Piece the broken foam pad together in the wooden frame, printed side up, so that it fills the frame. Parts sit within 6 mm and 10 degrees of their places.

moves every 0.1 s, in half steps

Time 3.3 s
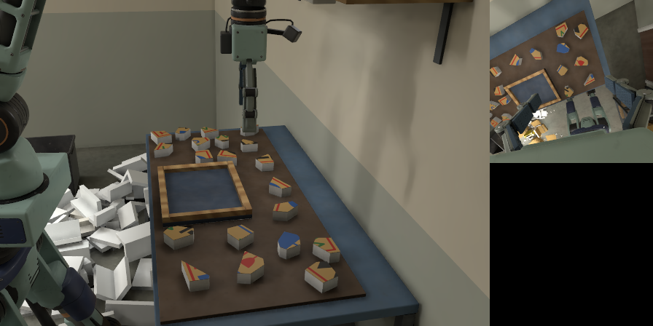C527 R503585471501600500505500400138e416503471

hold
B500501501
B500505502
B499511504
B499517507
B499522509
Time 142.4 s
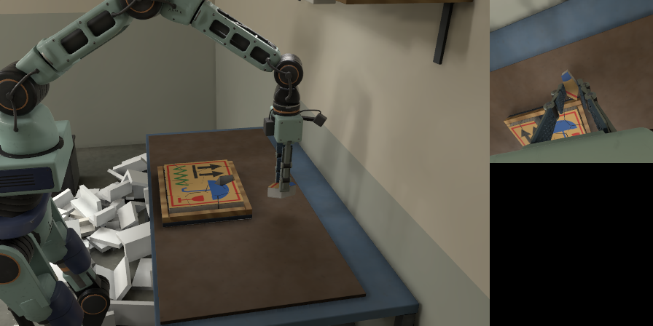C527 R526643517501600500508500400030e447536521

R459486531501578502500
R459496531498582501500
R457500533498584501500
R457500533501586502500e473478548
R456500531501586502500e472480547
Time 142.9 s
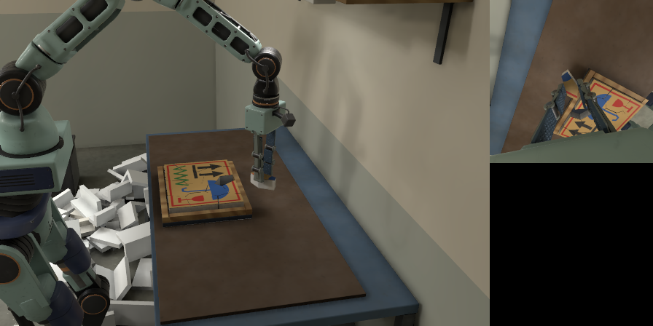C527 R514642525501600501435501424029e439528532

R457500533498584501500
R455500534498584501500
R455500534500586500500
R454500532501586502500
R456500531500586500500
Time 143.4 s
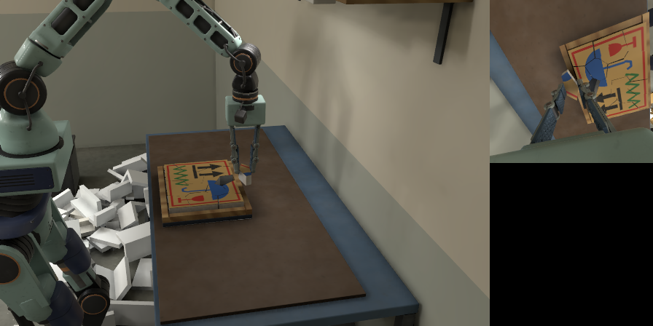C527 R502642534501600501400501495029e430523543

R454504532498586501500
R457506533498584501500
R460510530498580501500
R463514528500572500500
R472514519500552500500
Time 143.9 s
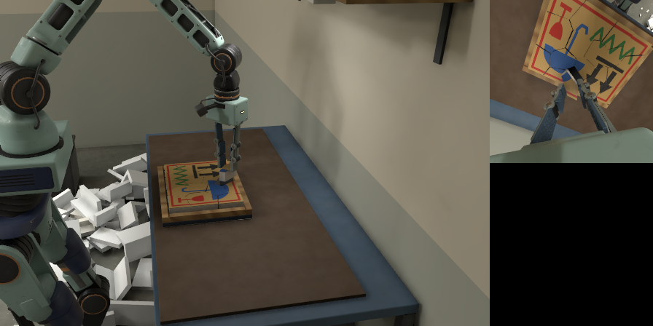C527 R491644542501600500419501559029e422521554

R484508511500532500500
R493504505500516500500
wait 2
R500500500
hold
R499506498501500502500
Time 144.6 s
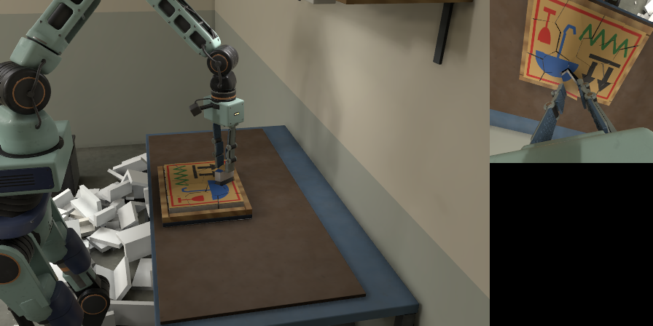C527 R489645544501600500429501571029e420521557

R500512497
R502520499
R500526500
R499528498
R500524500
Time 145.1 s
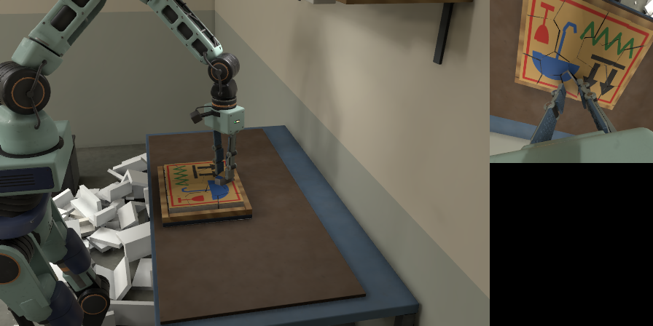C527 R489650543501600500429500571029e424524557

R500514500
R500506500500498500520
hold
hold
hold
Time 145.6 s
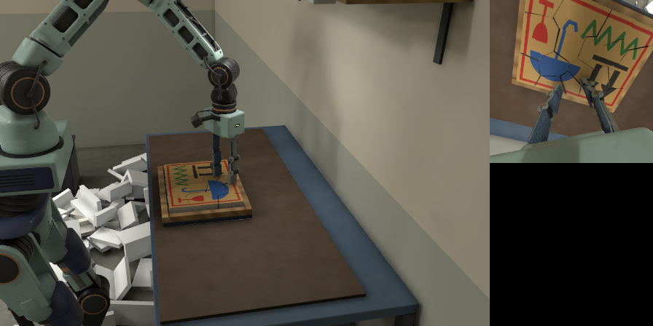C527 R489653543501600500429500570050e425525557

R500500500
hold
hold
R499456498
R496412491
R482396471
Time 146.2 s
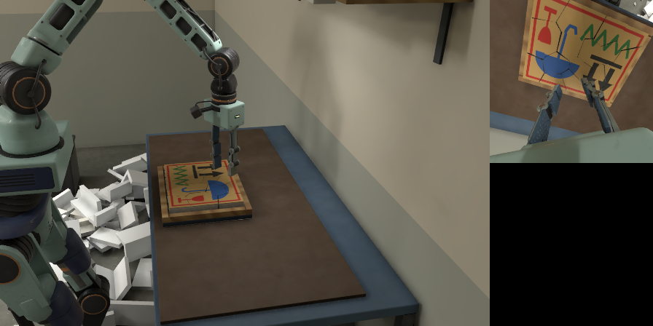C527 R489644543501600500429500570050e420520555

R472402449498500501540
R459410424500502503540
R448420405501500502540
R441430395501500502540
R442440396500500503540
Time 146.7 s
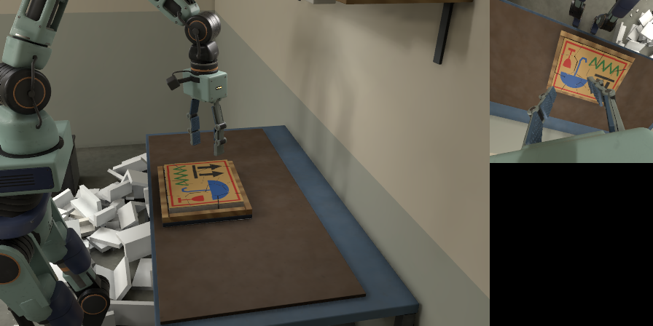C527 R477621521501600501429500570083e404505540

R447454403497500502540
R451468412498500501540
R463484436500500503527
R477496460
R490502482
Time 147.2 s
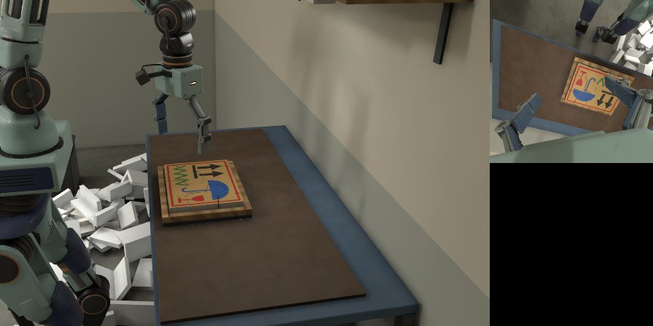C527 R466613502501600501429500570138e394500528

R498500494
hold
hold
hold
hold
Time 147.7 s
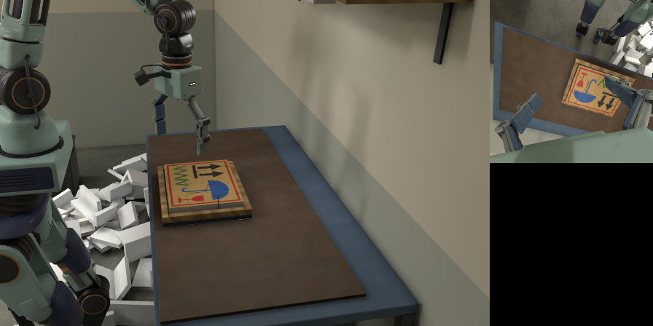C527 R466613501500600500429500570138e395500528

hold
hold
hold
hold
hold
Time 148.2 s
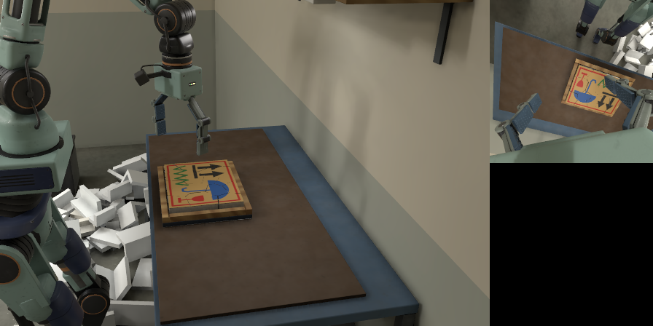C527 R466613501500600500429500570138e395500528

done
